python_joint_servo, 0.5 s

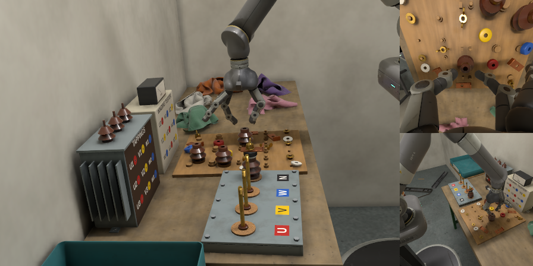R joints -10 38 -23 105 10 47 -32, 593 -75 113, 0 0 -100, 100 -9 0, 38, tips 0 -31 176, 30 124 157, 0 30 178, -30 125 157. Torso joints 797. Camera 546 1253 573, 14 -93 -35, -99 -11 -10
arm.servo_j([-0.179, 0.671, -0.405, 1.834, 0.170, 0.828, -0.567])
arm.gripper.move(0.038)
arm.move_thumb(0.000, -0.031, 0.176)
arm.move_index(0.030, 0.124, 0.157)
arm.move_middle(0.000, 0.030, 0.178)
arm.move_ring(-0.030, 0.125, 0.157)
torso.move(0.797)

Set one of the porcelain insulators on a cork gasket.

arm.servo_j([-0.156, 0.724, -0.375, 1.835, 0.213, 0.762, -0.569])
arm.gripper.move(0.036)
arm.move_thumb(0.000, -0.029, 0.176)
arm.move_middle(0.000, 0.027, 0.178)
